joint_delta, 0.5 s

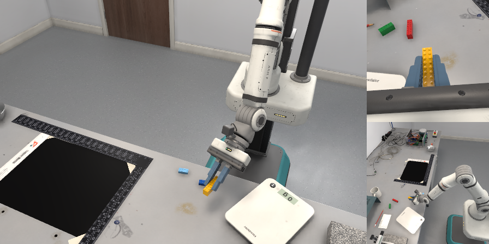R joints -6 31 120 -142 30 -21, 689 -5 100, 80 -23 -56, -28 -96 0, 15. Torso joints 414. Camera 1230 142 803, -70 -30 -65, -39 92 0

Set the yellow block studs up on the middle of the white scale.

R381524509502532521485
